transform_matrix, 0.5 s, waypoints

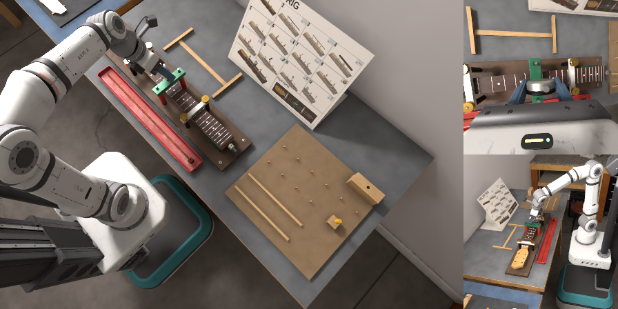R 447 152 149, 34 -22 -91, 0 -97 24, 54. Camera 251 -362 891, 20 23 -95, 72 -70 -2
matrix: 0.941 0.003 0.338 0.447 0.083 -0.972 -0.221 0.152 0.328 0.236 -0.915 0.149; gripper: 0.054

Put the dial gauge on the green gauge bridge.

matrix: 0.941 0.003 0.338 0.447 0.083 -0.972 -0.221 0.152 0.328 0.236 -0.915 0.138; gripper: 0.044
